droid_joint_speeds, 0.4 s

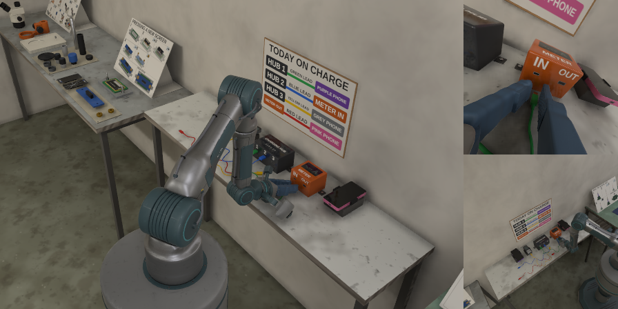R joints -40 62 120 -149 71 -7, 567 300 871, 92 15 -35, 21 -97 13, 17. Torso joints 255. Base. Camera -171 -862 2024, 31 74 -59, 92 -38 1

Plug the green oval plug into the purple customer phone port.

[-0.02, 0.02, -0.01, 0.02, -0.01, 0.00, 0.88, 0.000, 0.000, 0.000, 0.000]
